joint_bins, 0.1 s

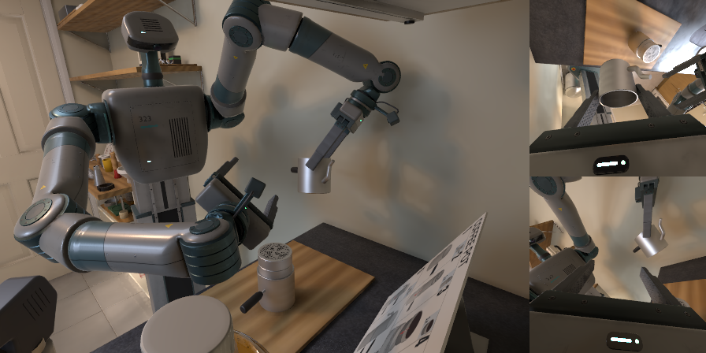R joints 70 12 -63 57 -27 99 143, 568 62 299, -74 67 2, 45 53 -72, 108. L joints 126 -15 130 96 54 100 154, 530 270 292, -30 -52 -80, 60 -75 27, 84. Torso joints 790. Camera 1102 -225 509, -82 49 -31, 52 85 -5

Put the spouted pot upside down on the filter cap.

125 122 131 121 136 130 129 215 135 127 131 133 132 128 124 148 128
